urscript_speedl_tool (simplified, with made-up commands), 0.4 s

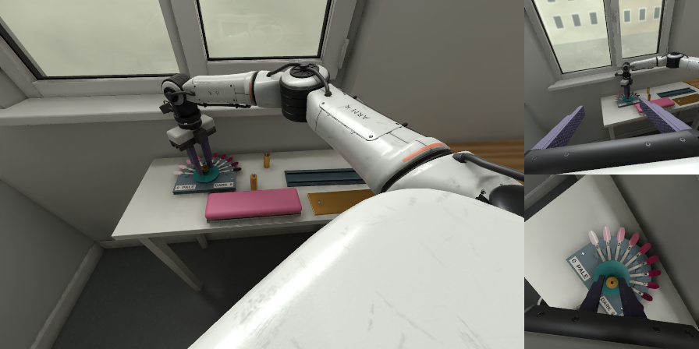R -201 413 450, 0 100 0, 60 0 80, 35. L -347 99 -34, 5 33 94, 100 -2 -4, 128. Base. Head -40 45. Camera 466, 0 71 71, 100 0 0

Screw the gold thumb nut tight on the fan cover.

right: speedl(in_tool([0.000, -0.001, 0.000, 0.00, 0.01, -1.94]), a=5)
right: rq_move(185)
left: speedl(in_tool([0.000, 0.000, 0.000, 0.00, 0.00, 0.00]), a=5)
left: rq_move(0)
set_base([0.000, 0.000, 0.000])
set_head([0.00, 0.00])
